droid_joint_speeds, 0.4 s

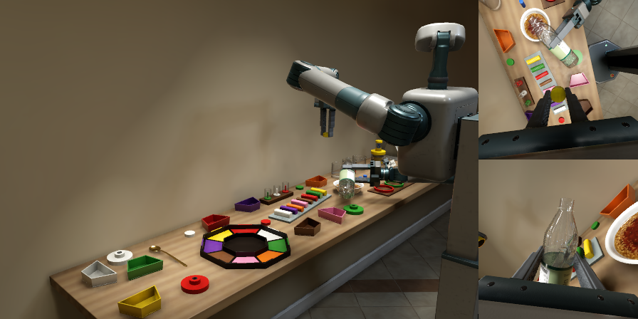R joints -16 44 -10 115 -40 5 -36, 554 -289 145, 88 48 -4, 16 -37 -92, 67. L joints 109 -2 -99 80 111 -84 160, 571 -136 366, 0 0 -100, -99 17 0, 33. Torso joints 859. Base. Camera -497 1540 764, 67 -69 -26, -72 -70 -1

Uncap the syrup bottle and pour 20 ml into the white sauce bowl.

[-0.03, -0.04, 0.06, -0.12, 0.14, 0.14, 0.13, 0.52, 0.00, 0.00, 0.00, 0.00, 0.00, 0.00, 0.00, 1.00, 0.000, 0.000, 0.000, 0.000]
